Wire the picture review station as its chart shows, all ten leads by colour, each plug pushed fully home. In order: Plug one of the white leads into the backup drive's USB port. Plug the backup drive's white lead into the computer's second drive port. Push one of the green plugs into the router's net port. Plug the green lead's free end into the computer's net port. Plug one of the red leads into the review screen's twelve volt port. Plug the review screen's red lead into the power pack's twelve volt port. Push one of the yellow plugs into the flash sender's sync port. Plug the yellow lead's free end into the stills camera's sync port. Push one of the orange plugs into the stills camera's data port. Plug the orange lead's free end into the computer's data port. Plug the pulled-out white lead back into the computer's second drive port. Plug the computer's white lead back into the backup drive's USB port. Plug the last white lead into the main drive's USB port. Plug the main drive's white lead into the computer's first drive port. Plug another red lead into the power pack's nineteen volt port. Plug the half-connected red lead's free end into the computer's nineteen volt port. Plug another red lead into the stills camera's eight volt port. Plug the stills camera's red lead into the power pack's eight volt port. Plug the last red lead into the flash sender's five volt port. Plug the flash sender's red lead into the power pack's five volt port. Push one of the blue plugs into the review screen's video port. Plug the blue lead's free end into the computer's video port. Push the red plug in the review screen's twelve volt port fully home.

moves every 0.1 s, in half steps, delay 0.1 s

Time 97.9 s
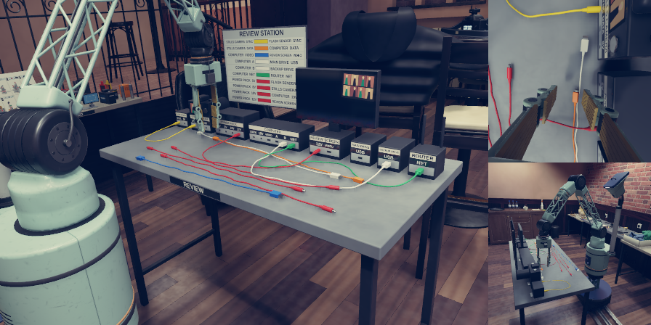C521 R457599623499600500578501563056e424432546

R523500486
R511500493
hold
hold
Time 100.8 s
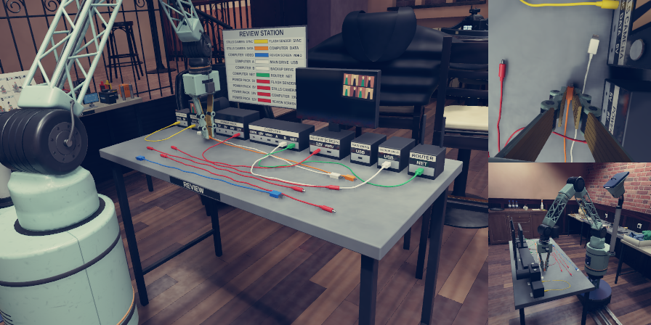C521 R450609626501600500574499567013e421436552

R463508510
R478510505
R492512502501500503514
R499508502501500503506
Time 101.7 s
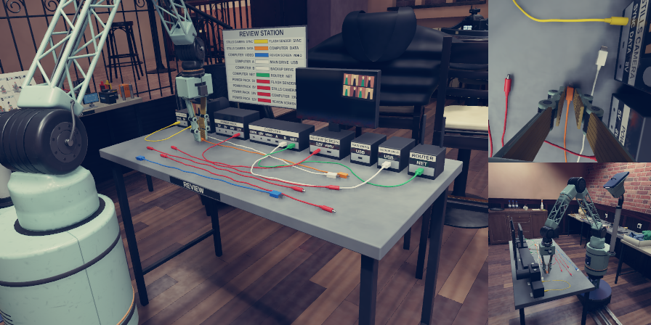C521 R445611627500600500574500567020e419437554

hold
hold
hold
hold
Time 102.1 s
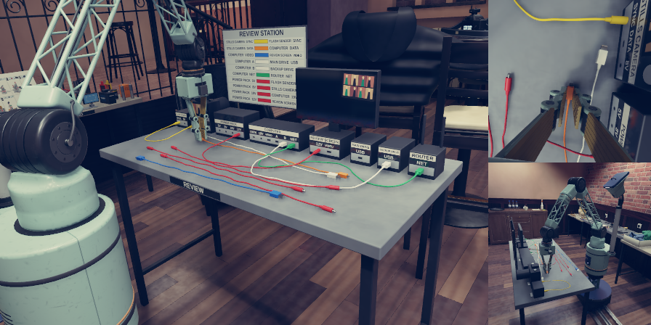C521 R445611627500600500574500567013e419437554

hold
R500488500
R499472502
R490448508500502500500
R476438520500504500500
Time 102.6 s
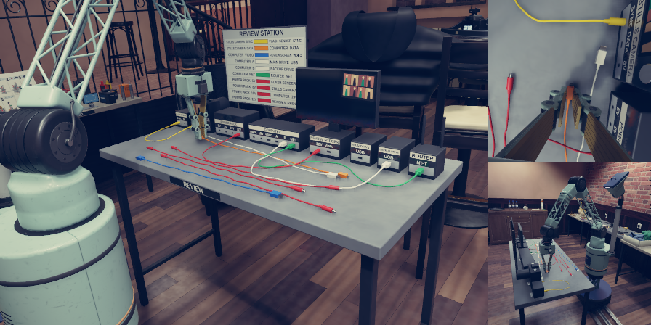C521 R445607627500600500574500567013e418434551

R451454540498506499500
R432484559498508499500
R423500567497510501500
R421500566502510501500
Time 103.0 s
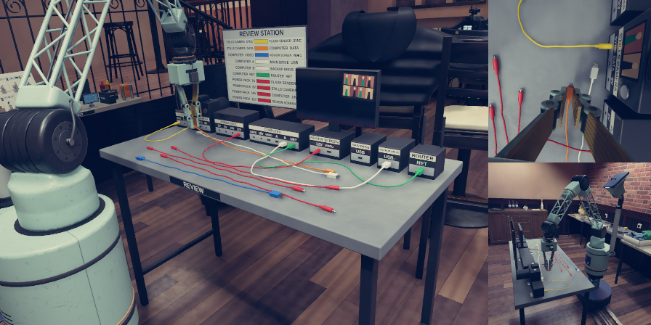C521 R433599637501600499578500563013e409435555

R420502568503510502500
R420500568503510502500
R421502566503510502500
R419502565503510502500
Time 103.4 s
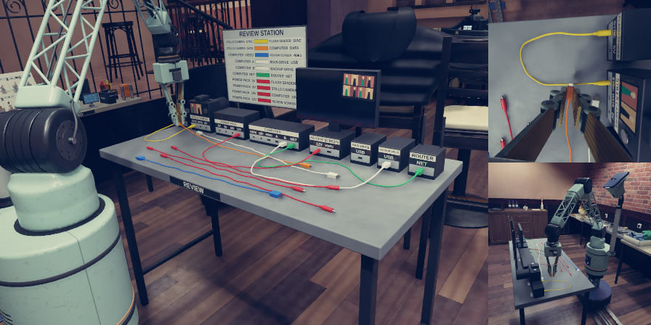C521 R416599651501600498583500556013e399440563

R419502565503510502500
R421502566503510502500
R421500566503510502500
R423502567503510502500
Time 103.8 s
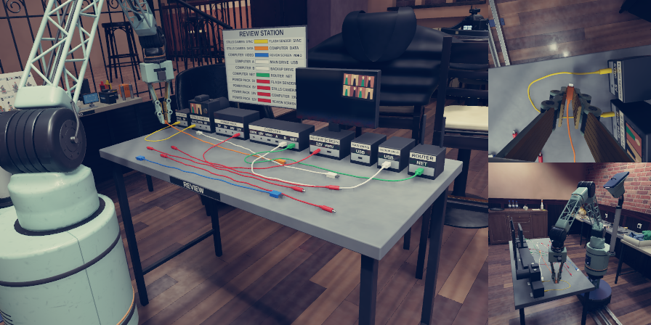C521 R398599665501600499587500550013e389448571

R425502564502514501500
R437502555503522502500
R489502514503542502500
R549502471503560502500
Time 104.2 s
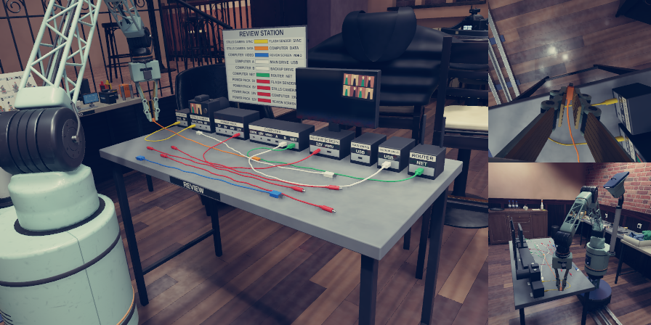C521 R384599678502600498593499536013e383454577

R581498447505568503500
R588500439502570504500
R587500436499570502500
R588500439497570498500
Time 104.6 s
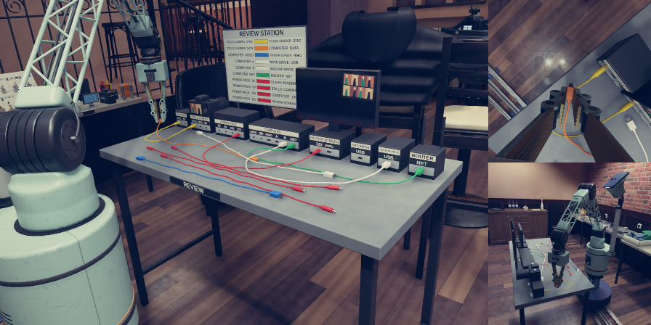C521 R401599667499600502599501485013e394446569

R588500442497568498500
R588504446497564498500
R589514464497550498500
R585520480497532498500
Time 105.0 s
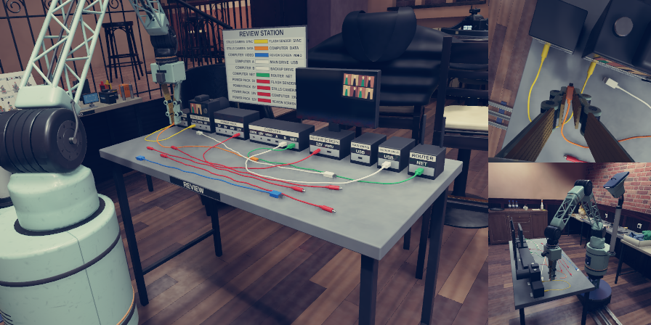C521 R420600655499600501580501439013e405442563

R574524499497514498500
R557522507
R536520511
R518516509
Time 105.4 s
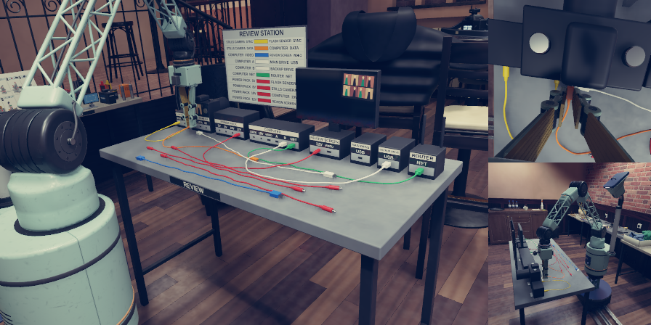C521 R434605654499600499573500432013e412447566

hold
hold
R498500499
hold
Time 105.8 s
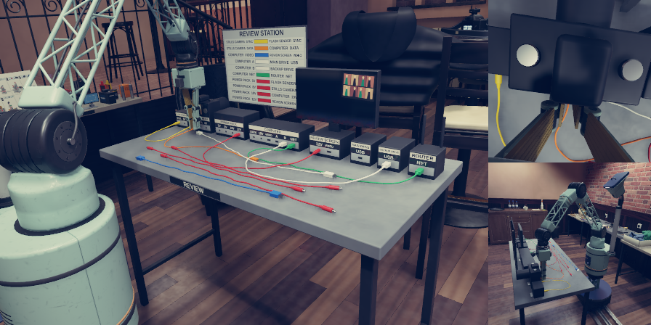C521 R435606655500600500573500432013e412447567

R502500501
R504500505
R507500507
R509500508
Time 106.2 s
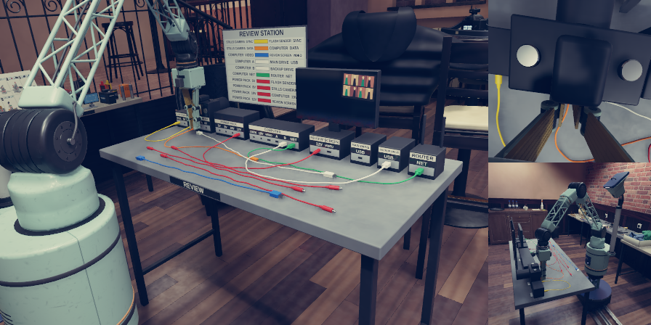C521 R436606656500600500573500432013e413448567

R509500508
R508500510
R510500511
R510500514
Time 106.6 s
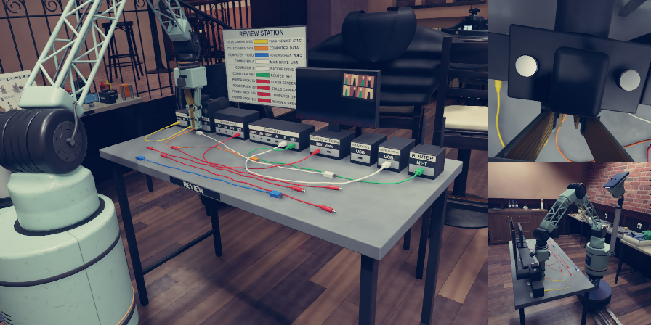C521 R437607657500600499573499432013e414449568

R512500515
hold
hold
R502500504
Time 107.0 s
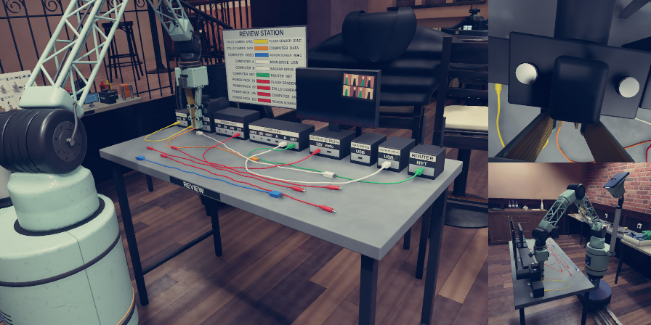C521 R438606658499600498573499432013e414450569

R498500499
R498500496
hold
hold
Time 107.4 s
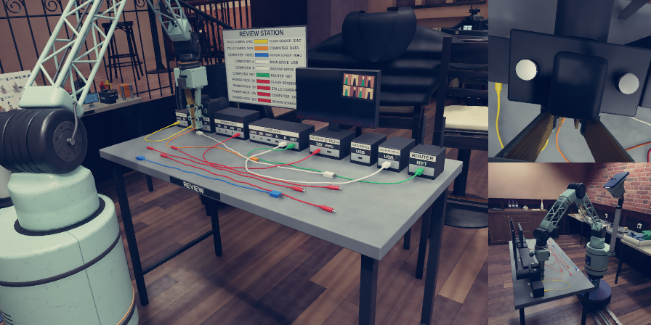C521 R438607658500600501573500432013e414449568

R499500497499502502514
R499500497500502500508
hold
hold
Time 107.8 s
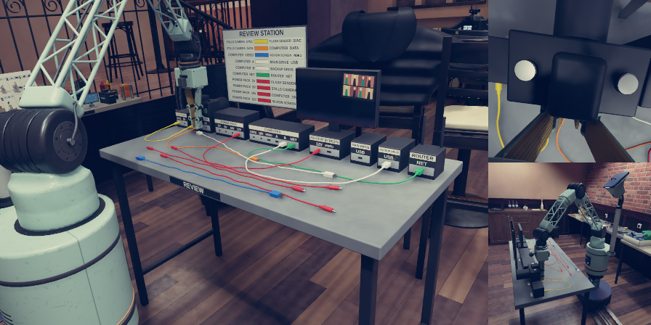C521 R438607657500600500573500432025e414449568

R500494500
R498482499
R496470483
R490462459
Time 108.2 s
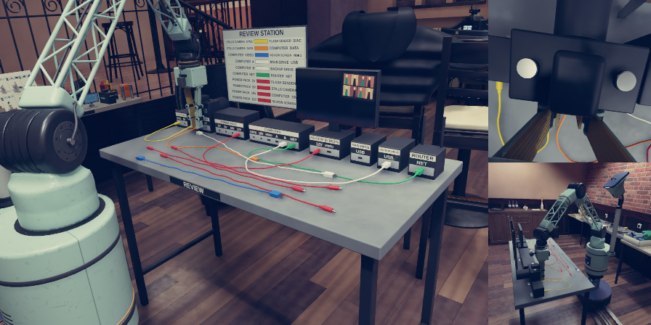C521 R437604657500600500573500431021e413446566

R497466430500500500540
R510478405500500500540
R532490393497500501540
R553490396496498502540
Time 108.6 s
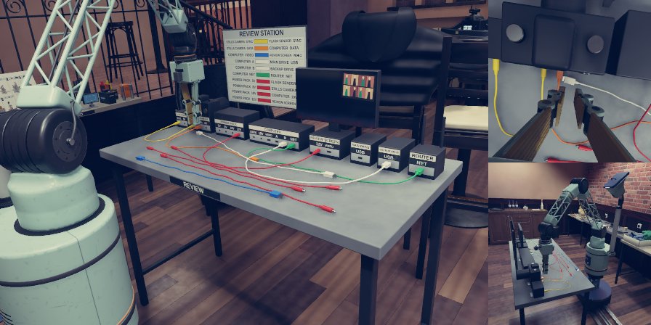C521 R438598640501600502573500431028e413434552

R569486404496500502540
R576486406497500501540
R577486404496500500540
R577488407496500500540
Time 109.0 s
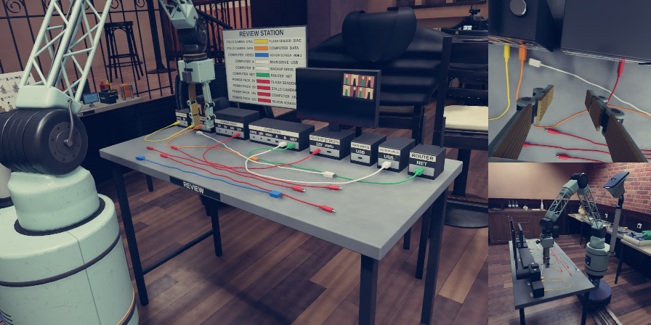C521 R453595619500600502573502432084e422426539

R576488406496500500540
R576486406494500499540
R576486406495500497530
R576488408
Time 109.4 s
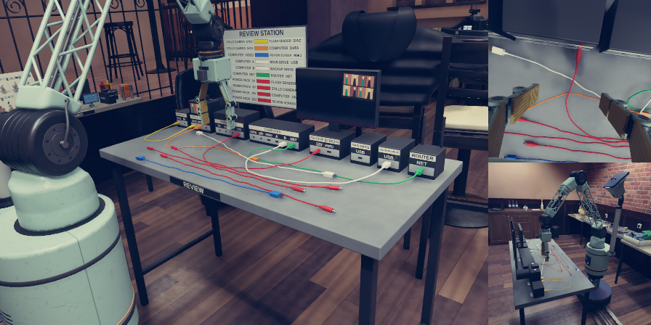C521 R469593599499600502573502432142e430421526

R571486413497500498500
R565490423
R553490434
R543494447
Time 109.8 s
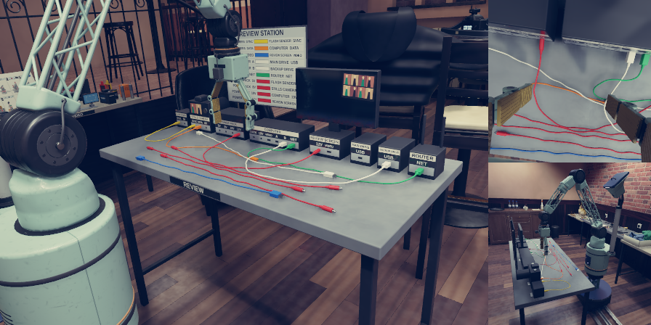C521 R484590581499600502573502432150e436417516

R532496461
R522496476
R512498489
hold
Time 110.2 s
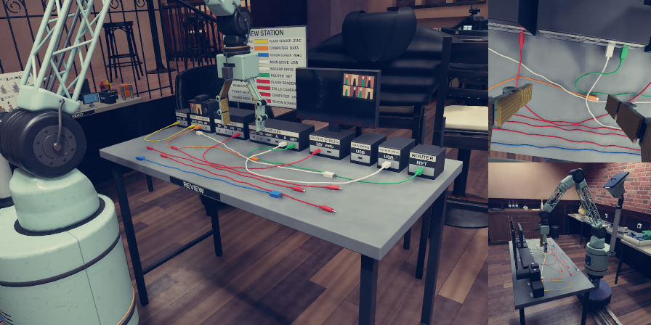C521 R490589573499600501573501432150e438417513

hold
hold
R501502498498508499460
R500506496500520500460
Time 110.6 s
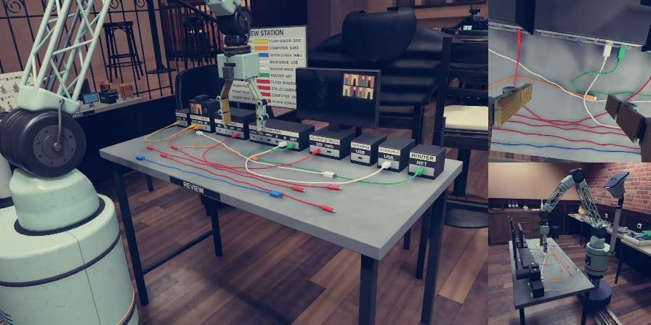C521 R490589573500600500573500432150e438417513

R501510494500536500460
R501512491500552500460
R502516489500564500460
R502518485500570500460
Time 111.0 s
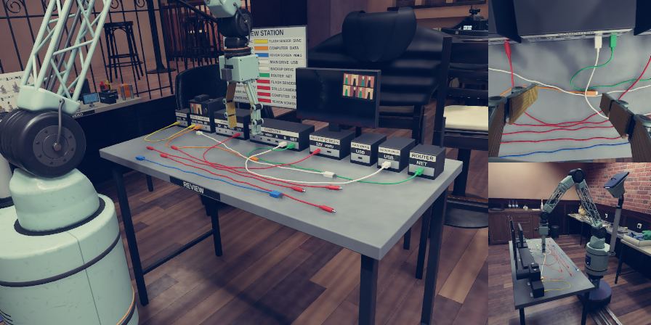C521 R490591571500600500548500412116e439418513

R502518485500572500460
R502518485500574500460
R501518487500574500460
R503518488500572500460
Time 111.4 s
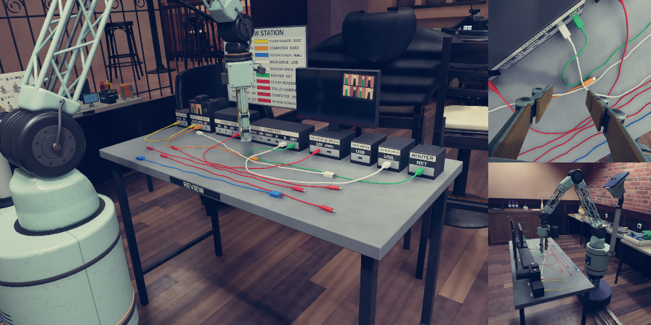C521 R491595568500600500493500400058e441419514

R501516487500572500470
R502518485500572500500
R501522487498566499500
R504526490498558499500
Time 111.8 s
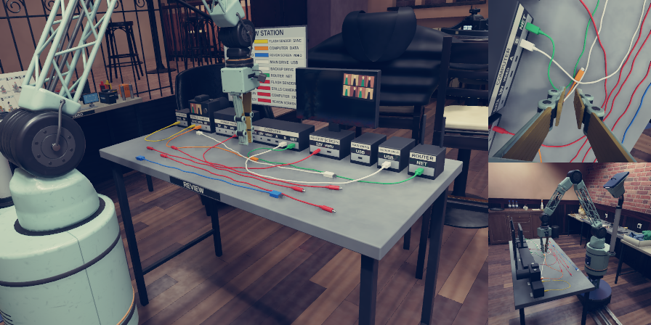C521 R491599565500600500442500418021e443420514

R501538494500536500500
R500548496
R503544495
R508528491
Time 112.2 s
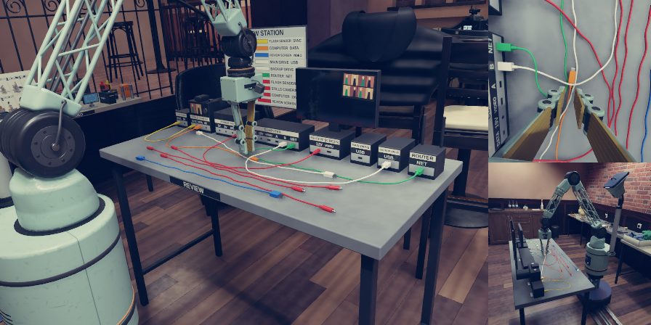C521 R492608564500600499426499433021e448425519

R514512485501500498500
R517504480
R517498480
R517500485
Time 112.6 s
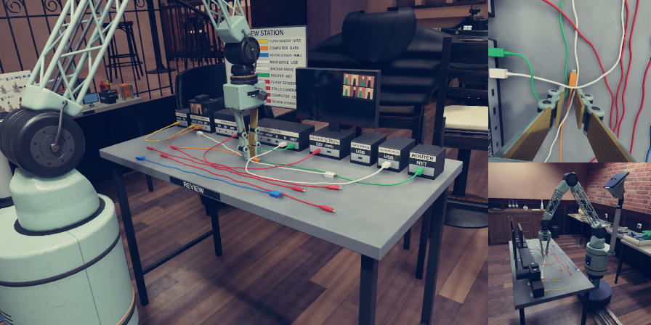C521 R495611560500600500426500433021e451425517

hold
R503500499498500499490
R500500500498500499490
R500500500500500500490
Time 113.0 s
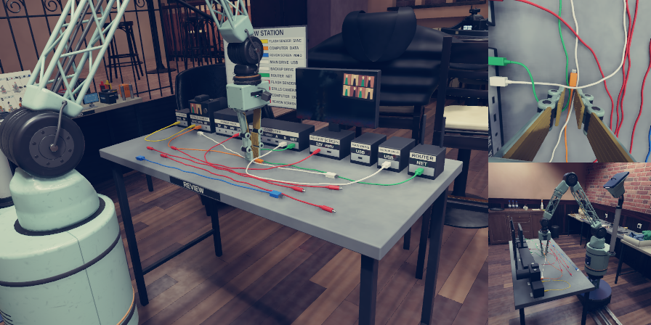C521 R496611559500600500426500433021e452425517

hold
R500500500500500500494
R500500500500500500489
hold
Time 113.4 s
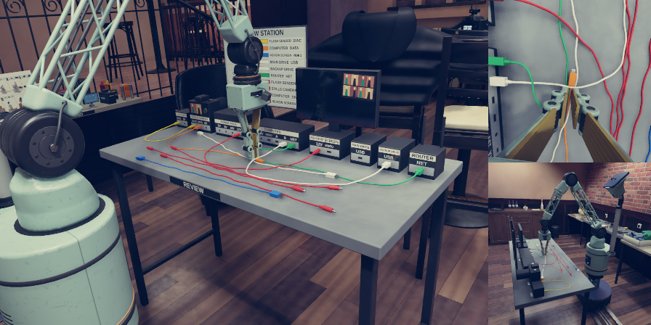C521 R496611559500600500426500433004e452425516

hold
hold
hold
R500502500500500500515
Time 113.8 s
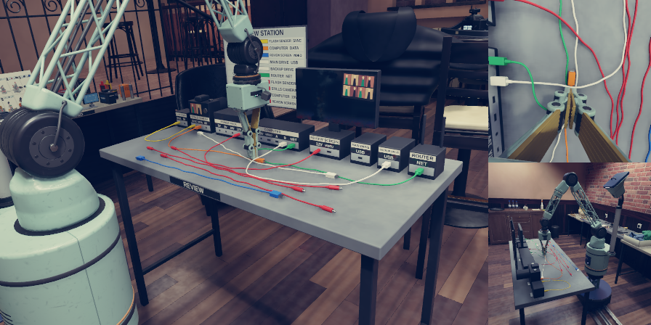C521 R496610559500600500426500433000e452425516

hold
hold
hold
hold
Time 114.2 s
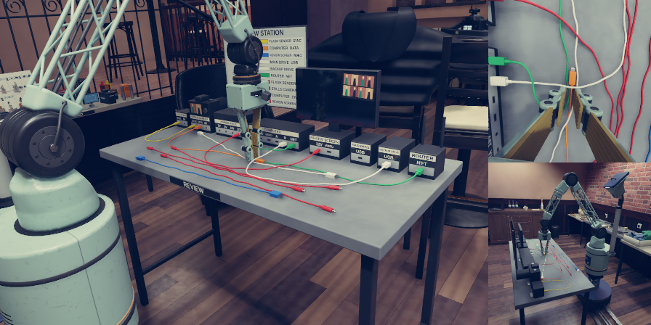C521 R496611559500600500426500433021e452425516

hold
R500492500
R500480500
R500466500
R500454500
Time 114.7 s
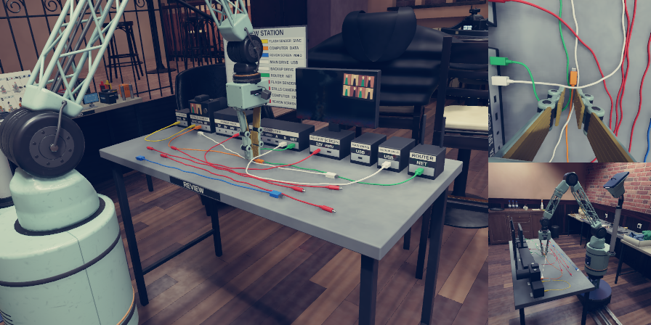C521 R496608559500600500426500433021e449423514

R500456500
R498468499
R500486500
hold
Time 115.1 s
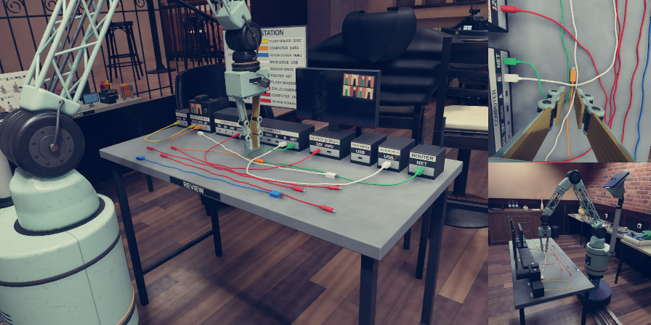C521 R496600559500600500426500433021e446419511

hold
hold
hold
R506502490
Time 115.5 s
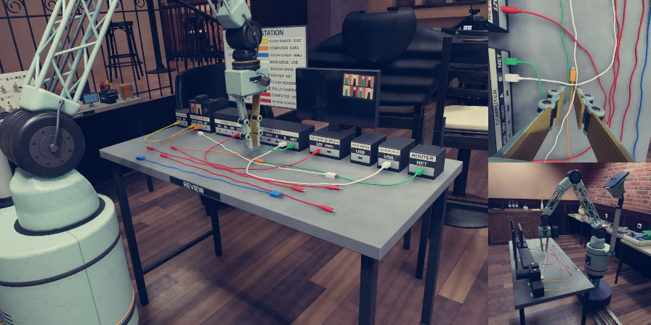C521 R496599559500600500426500433021e446419511

R515504479
R527512465
R533522459
R524536470
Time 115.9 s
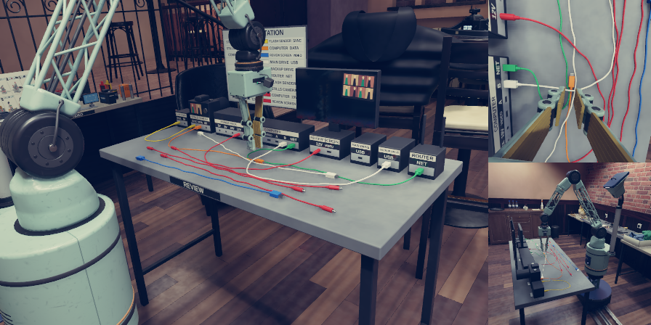C521 R500601553500600500426500433021e450420508

R509544489
R498540503
R495528508
R489514510
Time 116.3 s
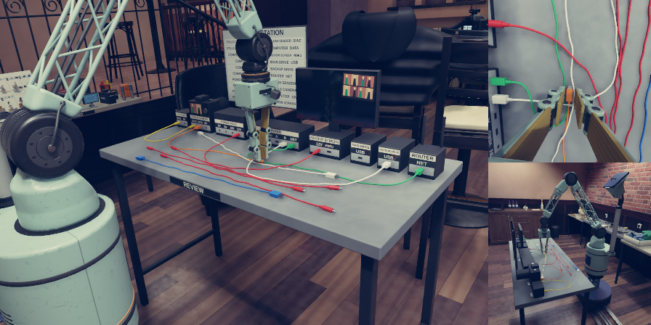C521 R502609551499600500426500433021e455425512

R491504511
R493498507
hold
hold
